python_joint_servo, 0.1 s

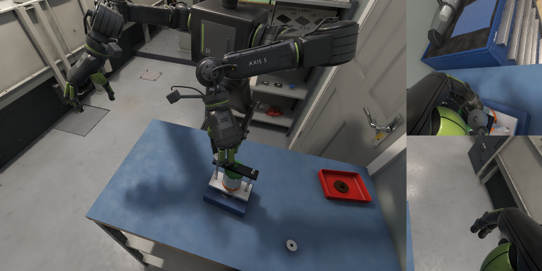R joints 105 19 -90 74 67 -91 76, 619 -105 270, -1 0 -100, 92 -40 -1, 75, tips 15 2 125, 24 92 126, 6 91 126, -10 40 66, -22 39 59. L joints 120 40 -120 99 77 -92 112, 530 279 201, -1 1 -100, -53 -85 0, 20, tips 16 -29 124, 24 -64 125, 5 -65 124, -10 -40 63, -21 -39 57. Torso joints 458. Base. Camera 828 417 639, -57 -37 -74, -56 83 2
right.servo_j([1.841, 0.331, -1.570, 1.284, 1.166, -1.588, 1.325])
right.gripper.move(0.075)
right.move_thumb(0.015, 0.002, 0.125)
right.move_index(0.024, 0.092, 0.126)
right.move_middle(0.006, 0.091, 0.126)
right.move_ring(-0.010, 0.040, 0.066)
right.move_little(-0.022, 0.039, 0.059)
left.servo_j([2.092, 0.694, -2.096, 1.734, 1.336, -1.599, 1.959])
left.gripper.move(0.020)
left.move_thumb(0.016, -0.029, 0.124)
left.move_index(0.024, -0.064, 0.125)
left.move_middle(0.005, -0.065, 0.124)
left.move_ring(-0.010, -0.040, 0.063)
left.move_little(-0.021, -0.039, 0.057)
torso.move(0.458)
base.move(0.000, 0.000, 0.000)

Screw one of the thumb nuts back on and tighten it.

right.servo_j([1.840, 0.330, -1.571, 1.283, 1.165, -1.588, 1.325])
right.move_middle(0.006, 0.092, 0.125)
right.move_little(-0.021, 0.039, 0.059)
left.servo_j([2.125, 0.870, -2.092, 1.871, 1.223, -1.343, 1.546])
left.gripper.move(0.006)
left.move_thumb(0.018, -0.059, 0.112)
left.move_index(0.022, -0.050, 0.120)
left.move_middle(0.005, -0.050, 0.118)
left.move_ring(-0.010, -0.040, 0.061)
left.move_little(-0.020, -0.039, 0.054)
